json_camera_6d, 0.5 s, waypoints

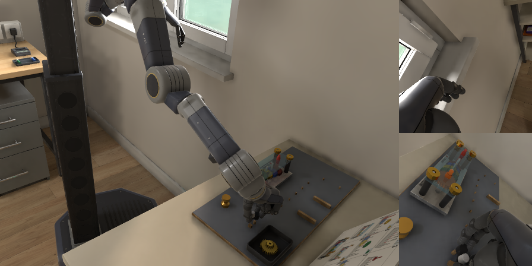R 144 212 863, -8 85 53, 77 -28 57, 23, tips 15 26 124, 24 66 125, 6 64 125, -10 40 61, -21 40 55. L -139 -389 1404, -25 83 50, -97 -18 -19, 96, tips 15 12 123, 21 -106 124, 4 -106 125, -13 -107 122, -28 -104 102. Base. Camera 671, 8 -85 -53
{"right": {"position": [0.144, 0.212, 0.863], "rotation": [-0.634, -0.450, 0.629, 0.769, -0.284, 0.572], "gripper": 0.023, "thumb": [0.015, 0.026, 0.124], "index": [0.024, 0.066, 0.125], "middle": [0.006, 0.064, 0.125], "ring": [-0.010, 0.040, 0.061], "little": [-0.021, 0.040, 0.055]}, "left": {"position": [-0.139, -0.389, 1.404], "rotation": [0.073, 0.530, -0.845, -0.965, -0.176, -0.194], "gripper": 0.096, "thumb": [0.015, 0.012, 0.123], "index": [0.021, -0.106, 0.124], "middle": [0.004, -0.106, 0.125], "ring": [-0.013, -0.107, 0.122], "little": [-0.028, -0.104, 0.102]}, "base": [0.000, 0.000, 0.000]}

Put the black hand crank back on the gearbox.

{"right": {"position": [0.175, 0.123, 0.875], "rotation": [-0.660, -0.441, 0.608, 0.747, -0.299, 0.594], "gripper": 0.008, "thumb": [0.017, 0.046, 0.119], "index": [0.022, 0.055, 0.122], "middle": [0.006, 0.056, 0.122], "ring": [-0.010, 0.041, 0.058], "little": [-0.021, 0.041, 0.052]}, "left": {"position": [-0.139, -0.389, 1.404], "rotation": [0.073, 0.529, -0.845, -0.965, -0.176, -0.194], "gripper": 0.096, "thumb": [0.015, 0.012, 0.123], "index": [0.021, -0.106, 0.124], "middle": [0.004, -0.106, 0.125], "ring": [-0.013, -0.107, 0.122], "little": [-0.028, -0.104, 0.102]}, "base": [0.000, 0.000, 0.000]}
